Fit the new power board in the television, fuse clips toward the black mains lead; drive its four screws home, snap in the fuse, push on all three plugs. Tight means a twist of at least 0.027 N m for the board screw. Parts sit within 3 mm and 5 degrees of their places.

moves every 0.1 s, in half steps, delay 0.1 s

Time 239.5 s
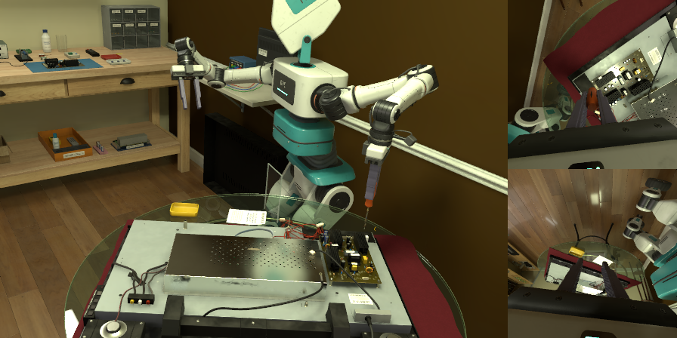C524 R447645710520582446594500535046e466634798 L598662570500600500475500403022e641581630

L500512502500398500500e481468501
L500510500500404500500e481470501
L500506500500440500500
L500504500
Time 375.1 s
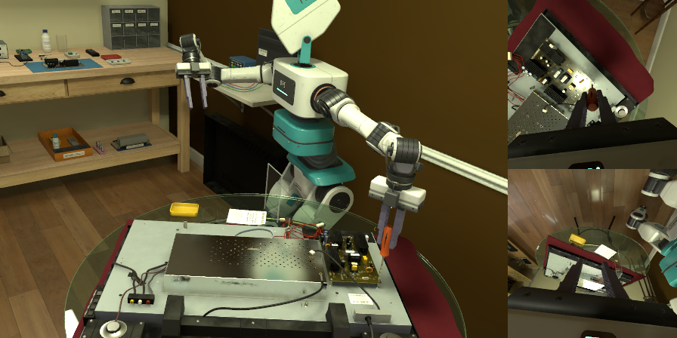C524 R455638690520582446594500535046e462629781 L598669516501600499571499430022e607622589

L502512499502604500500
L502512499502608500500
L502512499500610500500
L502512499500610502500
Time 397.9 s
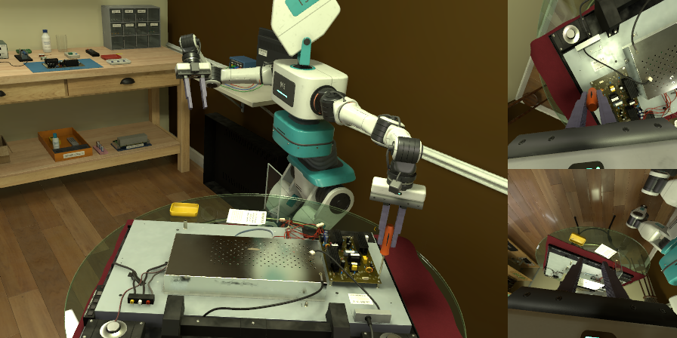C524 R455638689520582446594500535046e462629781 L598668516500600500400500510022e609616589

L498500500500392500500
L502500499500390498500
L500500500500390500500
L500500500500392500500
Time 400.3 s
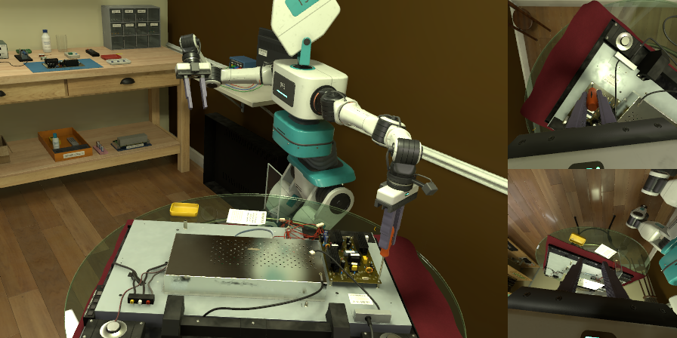C524 R455638689520582446594500535046e462629781 L598669516500600500415500447022e609616589

L499508498500612498500
L500508498500612500500
L500510498502612500500
L499510498502612500500
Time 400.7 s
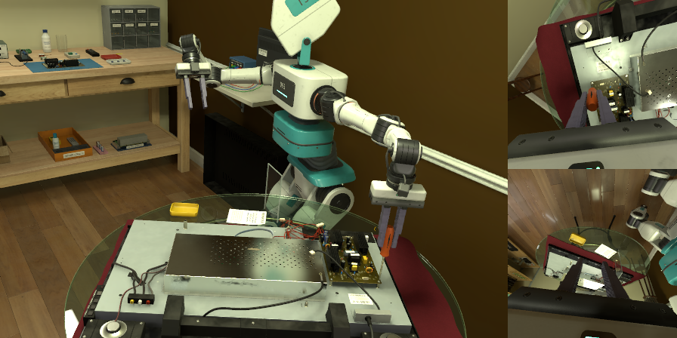C524 R455638689520582446594500535046e462629781 L598669516500600500404500527022e609616589

L499512498500612500500e504506499
L498512500500610500500
L499514498502610500500
L499514498502612500500
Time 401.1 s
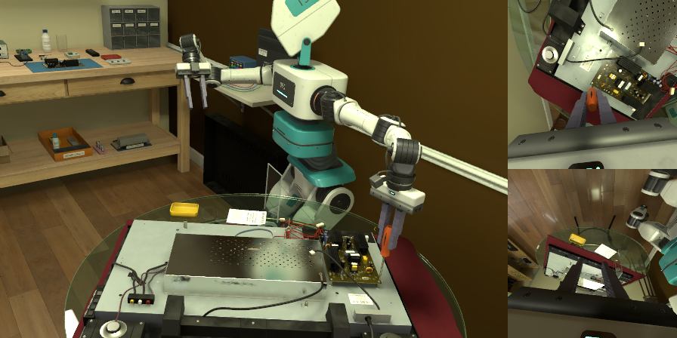C524 R455638690520581446594500535046e462629781 L598669517500600499455501589022e609616590

L499516498502612500500
L499516498502612499500
L499516498502614499500
L499518498502614499500
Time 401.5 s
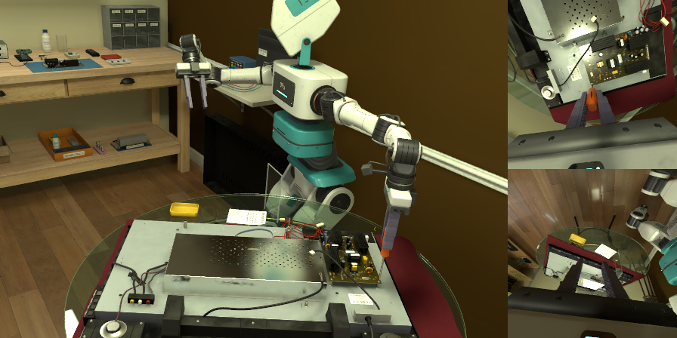C524 R455638690520581446594500535046e462629781 L598669517500600499535501594022e610616590

L500518498502614500500
L501518496502616500500
L499518496502612499500
Re502500500 L499518498500578498500e497508497
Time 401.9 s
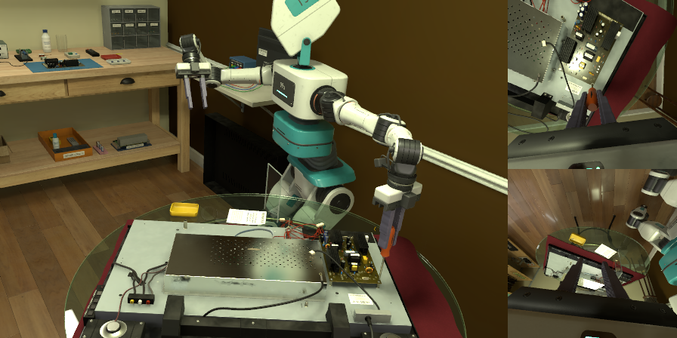C524 R455638690520581446594500535046e462629781 L599670517499600499592501539022e610615590

hold
L499516496502512499500
hold
hold
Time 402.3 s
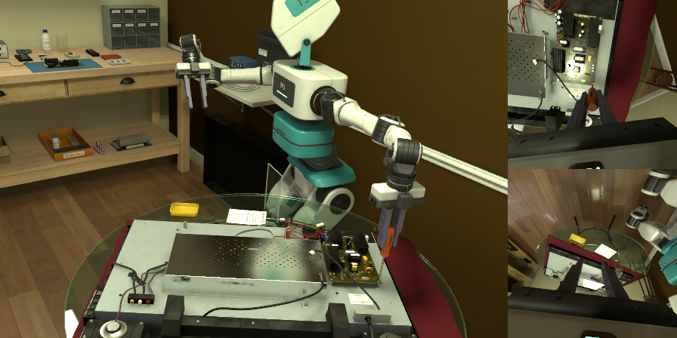C524 R455638690520581446594500535046e462629781 L598670517500600500597500526022e609617589

hold
L499504496
L499492498
L499480498
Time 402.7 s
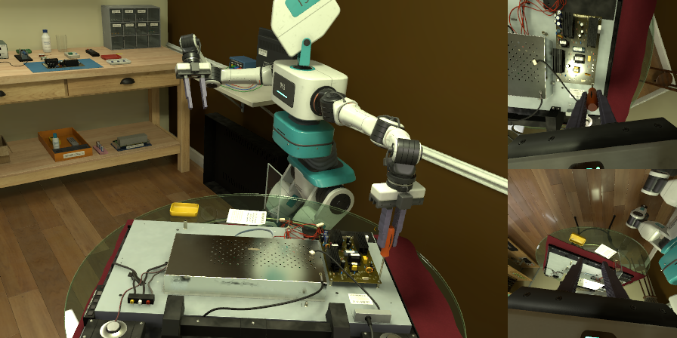C524 R455638689520582446594500535046e462629781 L598669516500600501597500525022e608617589

L502468500
L500480502
L500494500500500500500
L500500500
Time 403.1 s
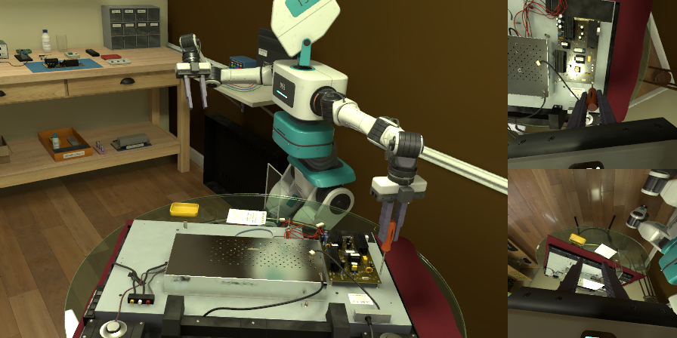C524 R455638689520582446594500535046e462629781 L598665516500600500597500524022e606617588

hold
hold
hold
L500482498500490500500
L498466500500480500500
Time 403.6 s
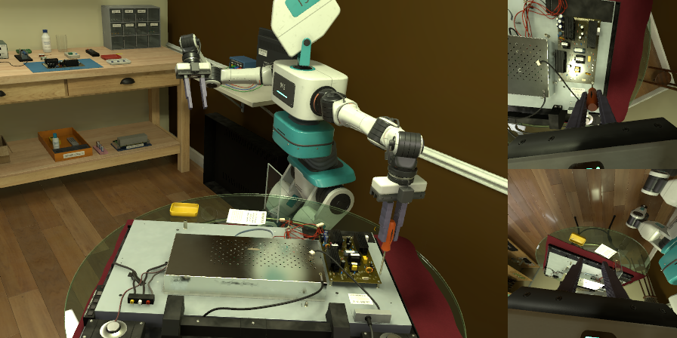C524 R455638689520582446594500535046e462629781 L599664516500600500597500525022e605617588

L489464503500478500500e481494493
L485466502500480500500
L481468503501482502500
Re498502500 L470472503501486502500e481490495
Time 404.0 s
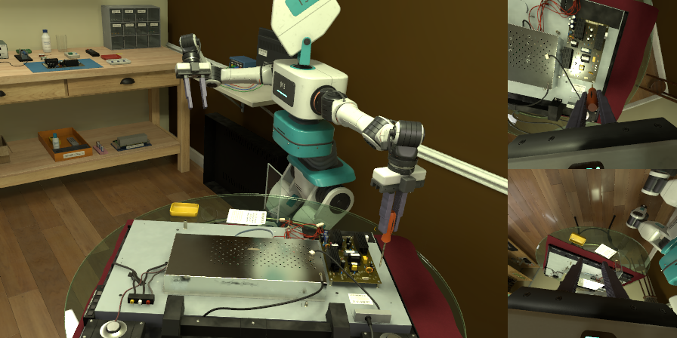C524 R455638689520582446594500535046e462629782 L596656517499600500591501540022e599616586

L455476505499492504500e490492500
L445482507500496506500
L438484509502496507500
Re498498500 L420480513502496509500e498482501
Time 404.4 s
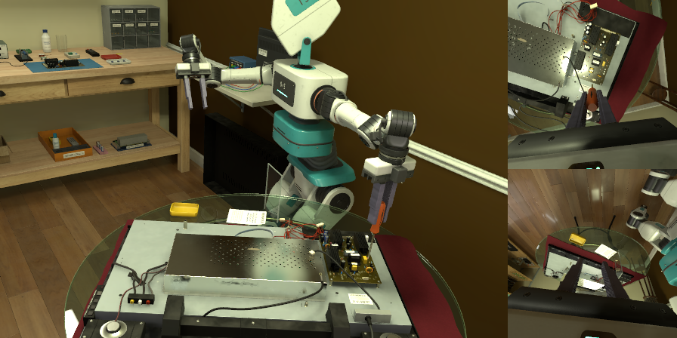C524 R455638689520582446594500535046e462629781 L586651518496600500589504546022e597614586

L405478517501496513500e496486501
L395482523503496513500
L394484527505494514500
L397484532507494514500
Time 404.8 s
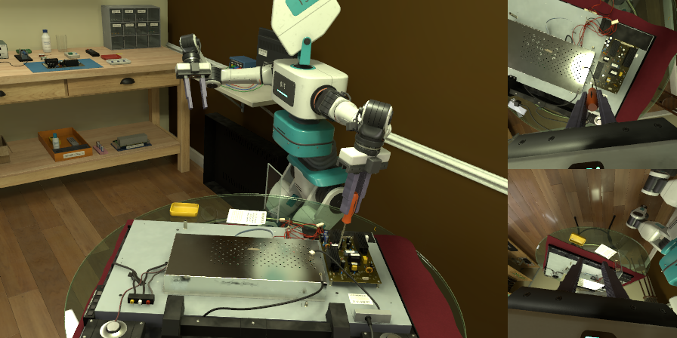C524 R455638689520582446594500535046e462629781 L565647522488599502587510549022e594612585

L398486536507496514500
L398488538507496512500
L399490543507496512500
L401492549509496513500
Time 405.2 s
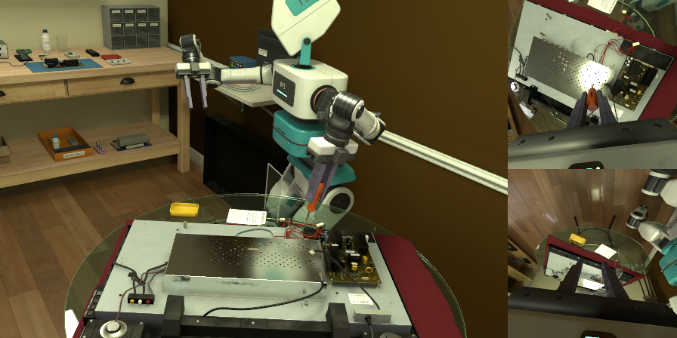C524 R455638689520582446594500535046e462629781 L542644530479598506583515553022e590611585

L404492552512494511500
L406494555512494511500
L407498559512496511500e487498501
L410498564512496511500
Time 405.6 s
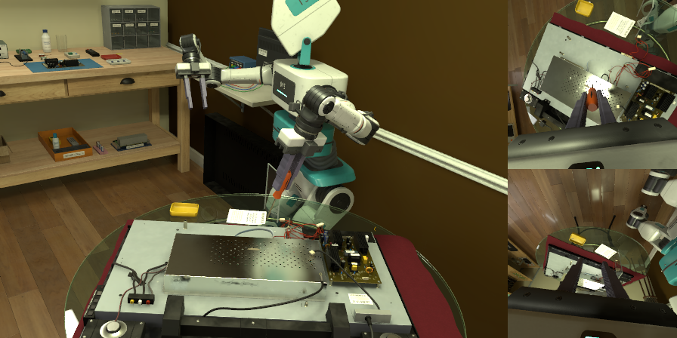C524 R455638689520582446594500535046e462630781 L521643543471595512580517558022e586611584

L413498567512496509500
L418500570515498508500
L420498573516496508500
L423498578516496508500
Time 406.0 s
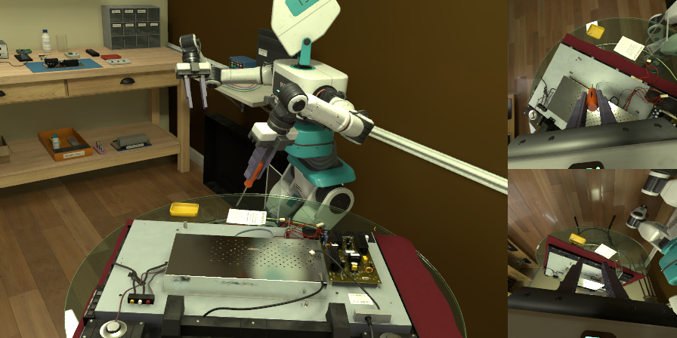C524 R455638689520582446594500535046e462630781 L503642558465592521577515562022e581612584

L426498581515498508500
L432498584517498506500
L435498587517496504500
L438498590517496504500e477498500
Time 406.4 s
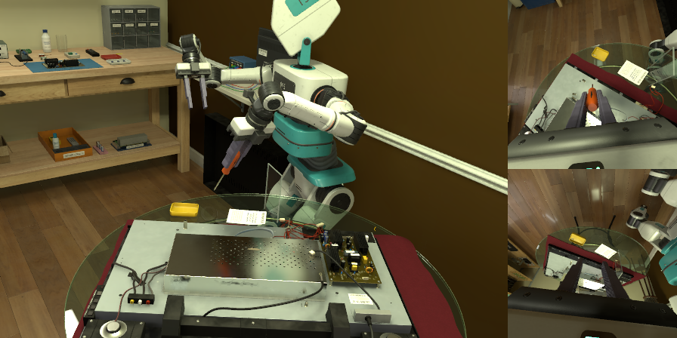C524 R455638689520582446594500535046e462630781 L487642576461587531575511565022e576613584

L444498593520498503500e481498501
L448496594520498503500
L451498597520500501500
L456500600521500499500
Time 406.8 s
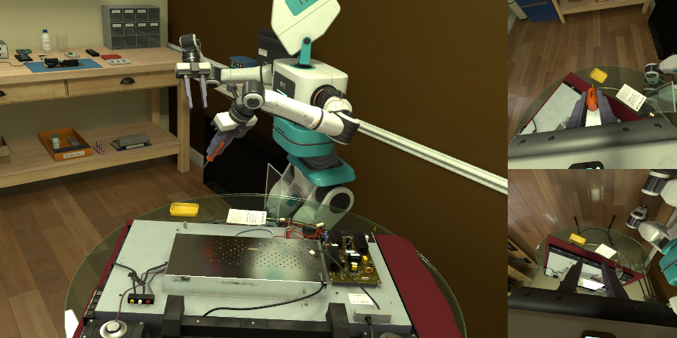C524 R455638689520582446594500535046e462629781 L474642597459581542573502568022e570613585

L460504601521500499500
L466506603521500499500
L472506602521500497500
L476508603522500495500e478506505
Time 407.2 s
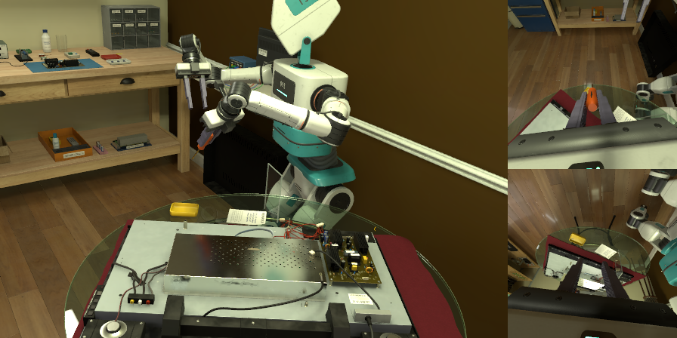C524 R455638689520582446594500535046e462629781 L466643620461574554573490567022e564615585

L482512607522500493500e474506506
L488516606522500493500e478512505
L492520605523502491500
L497524602523502491500
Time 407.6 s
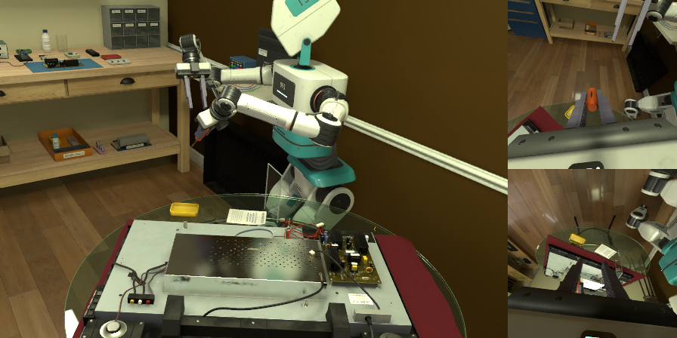C524 R455638689520582446594500535046e462630781 L463646644465567566572475564022e558617587

L500530601521504491500
L500532593516502492500
L495532579512502493500
L492528556507502496500
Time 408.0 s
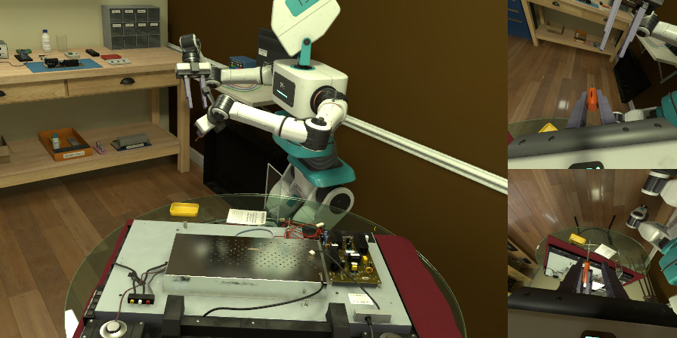C524 R455638689520582446594500535046e462630781 L462652665471559575571461558022e551622589

L492522533
L494512515
hold
hold
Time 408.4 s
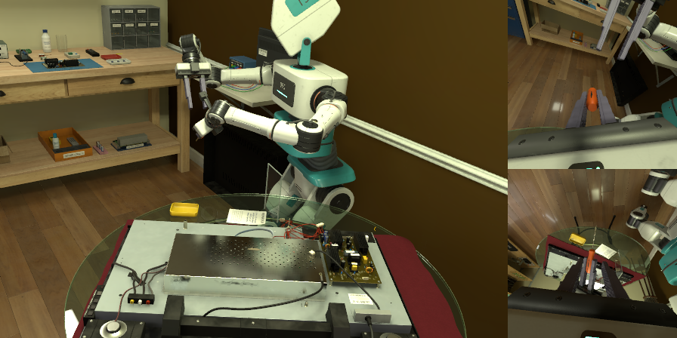C524 R455638689520582446594500535046e462630781 L461656672472558577571459557022e549624590

hold
R502516490 L500500500
R507532479
R511540472
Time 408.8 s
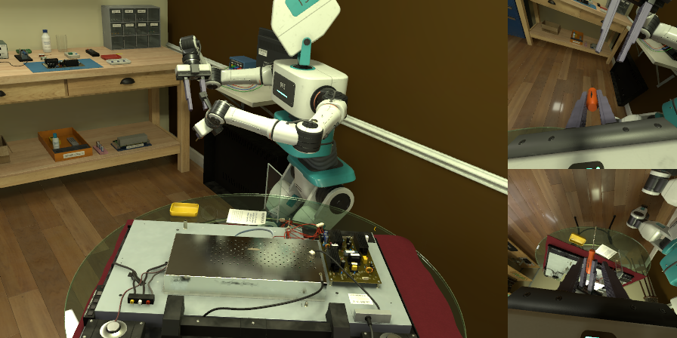C524 R456641687520582446594500535046e462631780 L461657672472558577571459557022e549624590

R512544468
R510546468
R510548468
R512546468500500500500
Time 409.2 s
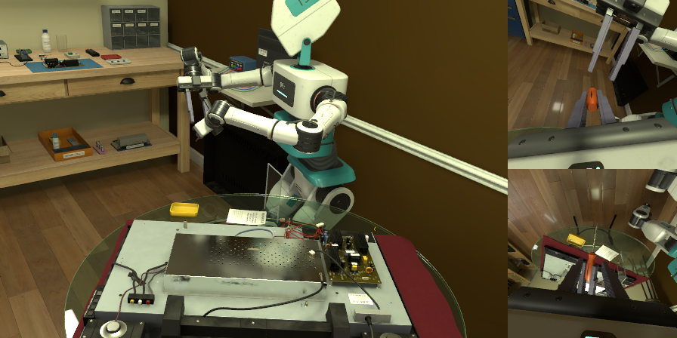C524 R458651680520582446594500535046e463637777 L461657672472558577571459557022e549624590

R512544470
R508534475
R506526483
R502514490
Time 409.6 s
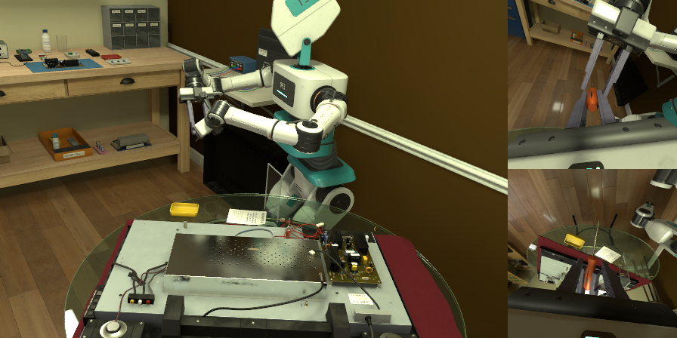C524 R460659674521582446594500535046e464640774 L461656672472558577571459557022e549624590

hold
R500500500
R501500502500500500460
R500500500500500500460
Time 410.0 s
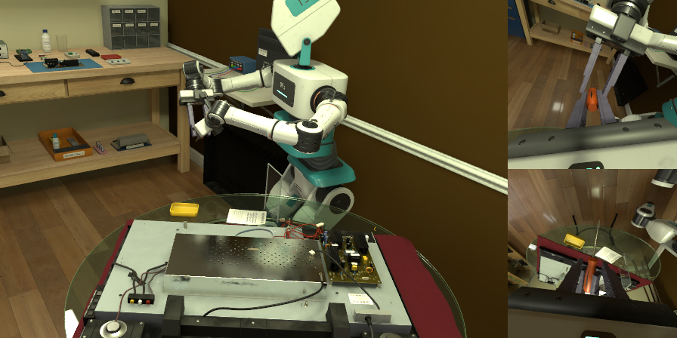C524 R461660674520582446594500535046e464641774 L461656672472558577571459557022e549624590

R500500500500500500460
hold
R500498500500500500471
hold
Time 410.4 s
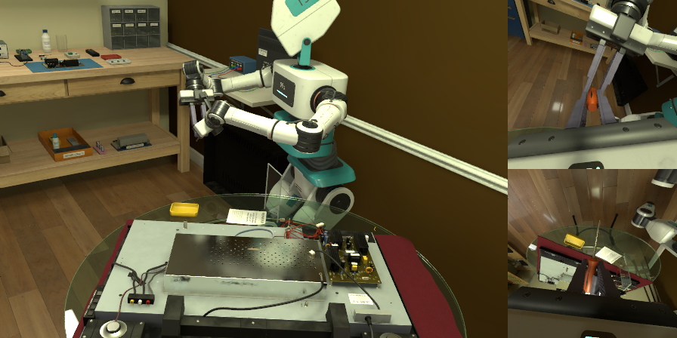C524 R460660674520582446594500535026e464641774 L461656672472558577571459557022e549624590

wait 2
L500500500500498500510
L500500498500498500508
R500500500
hold
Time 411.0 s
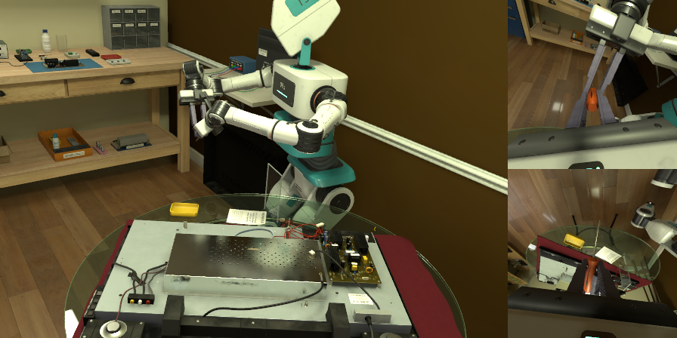C524 R461660674520582446594500535026e464640774 L461656672472558577571459557022e549624590

hold
hold
L504494493500500500513
L507484479
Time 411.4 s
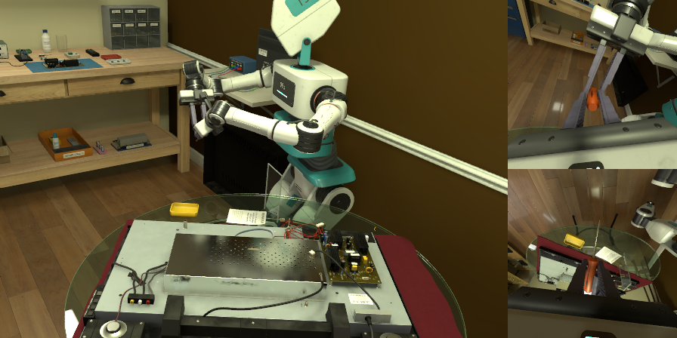C524 R460660674520582446594500535026e464641774 L461656671472558576571459557030e550624590

L514470462e521484491
L521462450e532480487
L517474447497498495503
L506500450490492483500
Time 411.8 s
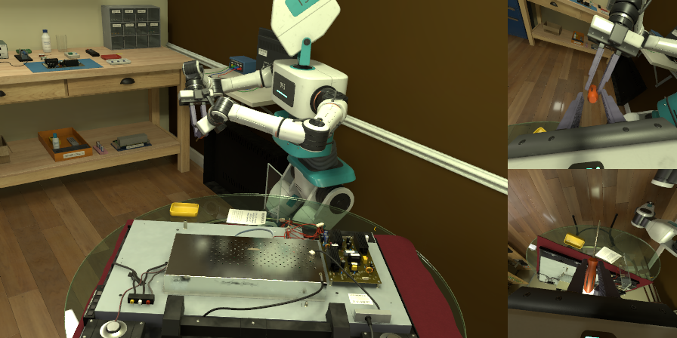C524 R460660674520582446594500535026e464640774 L464650662471558576570459558043e555620588

L496526460486488474482
L491540471484486471500
L487546478484484473492
L487548478484484473500
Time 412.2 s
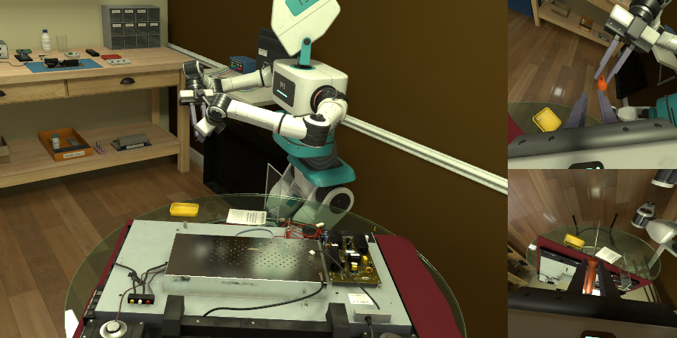C524 R460660674520582446594500535026e464640774 L463656654477570567556453568018e550617590

L485548476482484473493
L485548476482482475500
L485546476481480477500
L484546473481480479500
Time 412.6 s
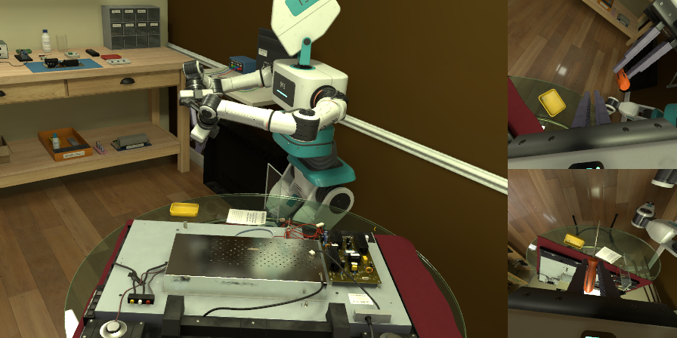C524 R460660674520582446594500535026e464640774 L460666649484582555537454581010e543615593

L483548471481480479500
L481548470480478481500
L481546470478478482500
L481546468477478484500
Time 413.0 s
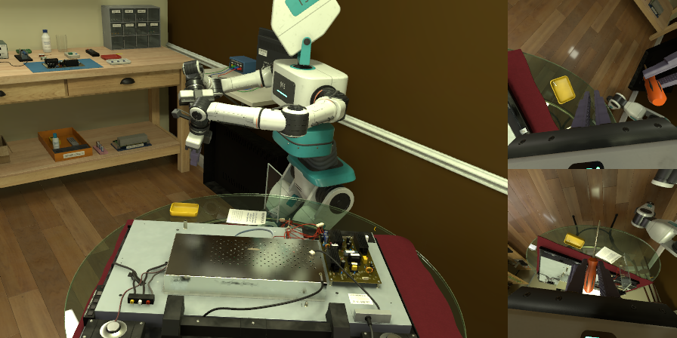C524 R460660674520582446594500535026e464640774 L456677643490591540516462591010e535614599

L479546468477478486500e466488529
L477546469476476488500
L475546469476476490500
L475546469475476492500
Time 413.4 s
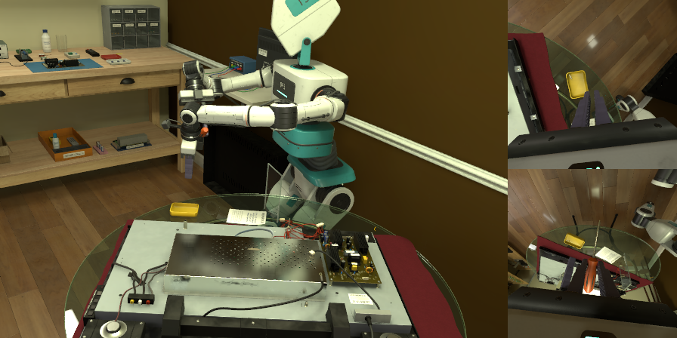C524 R460660674520582446594500535026e464640774 L451687636495598522496478598010e526613606

L475548467477476492500
L475554467477476492500
L482562475481480495500
L489566487488488499500
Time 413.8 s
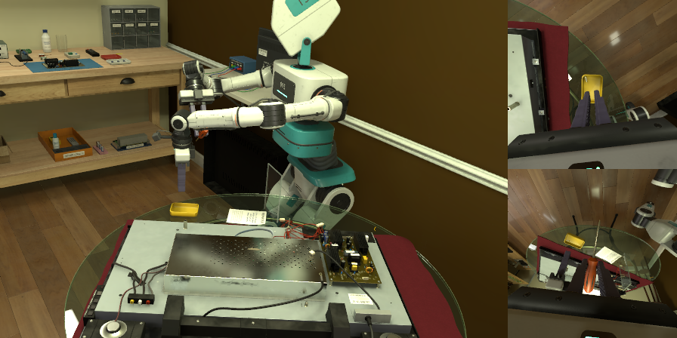C524 R460660674520582446594500535026e464640774 L446699629500600504477496597010e518617614

L496562493494494499500
L499548498
L498528500
hold
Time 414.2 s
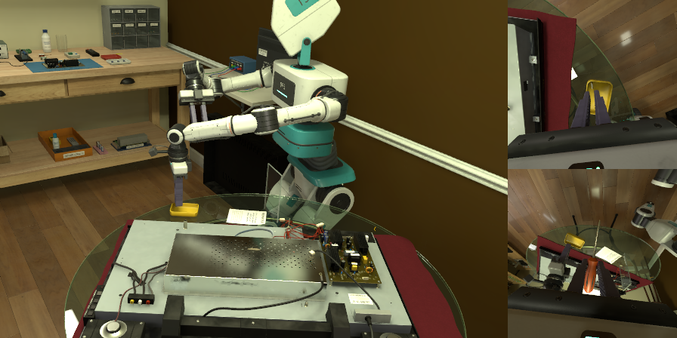C524 R460660674520582446594500535026e464640774 L445711627501600500473500596010e516623618

L500502500
hold
hold
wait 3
L500500502500492502500
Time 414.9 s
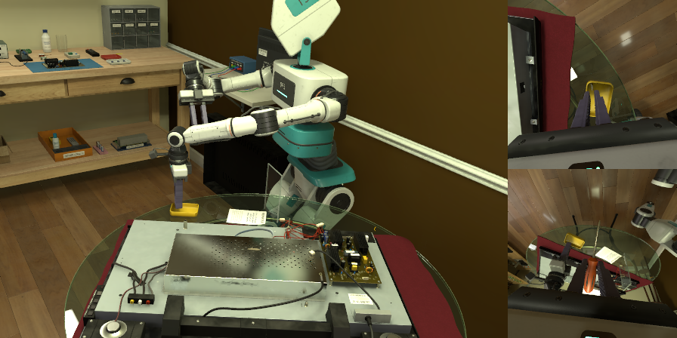C524 R460660674520582446594500535026e464640774 L445712627500600500473500596010e516623617

L500502502500482502500
L499504504500476500500
L501506504500472500500
L501508504500468500500
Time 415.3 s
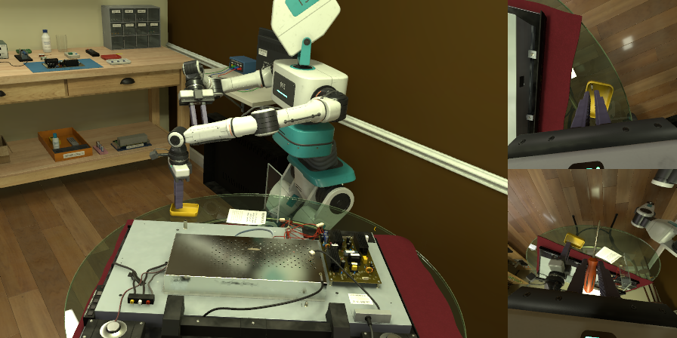C524 R460660674520582446594500535026e464640774 L445712628500600500460500592010e516623617

L499508504500470500500
L499512504500478500500
L500516500500488500500
L500516500
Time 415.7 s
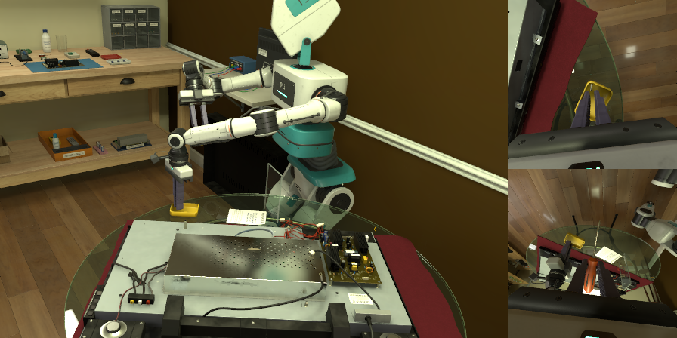C524 R460660674520582446594500535026e464640774 L445714629500600500443500582010e516624618

L500514500
L500514500
L500514500
L500508500
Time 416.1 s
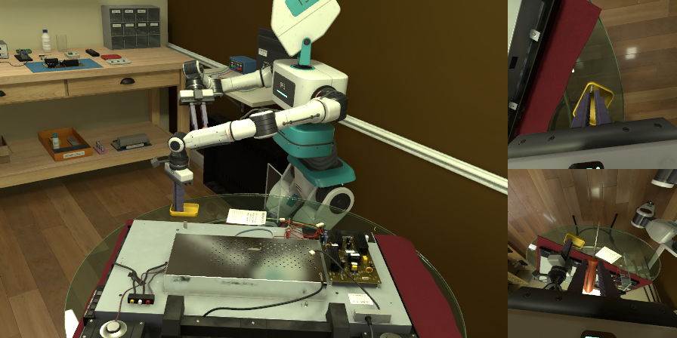C524 R460660674520582446594500535026e464640774 L445718629500600500442500582010e515626619

L500502500
hold
hold
L500500500500500500489
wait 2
